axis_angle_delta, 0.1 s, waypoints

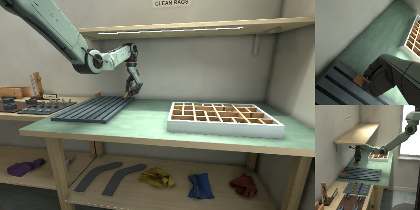R 722 -87 84, -2 55 -83, 4 -83 -55, 4, tips 20 42 148, 30 65 150, 9 65 150, -13 46 71. Base. Camera -255 -464 295, 94 19 -28, 19 -98 -2

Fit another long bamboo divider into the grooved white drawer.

position: -1.1 -14.2 2.2; rotation: -0.99 0.12 0.09 8.5; gripper: 0.0; thumb: 0.2 1.5 -0.5; index: -0.2 -0.8 -0.3; middle: -0.1 -0.7 -0.3; ring: 0.0 0.0 0.1
base: 0.0 0.0 0.0
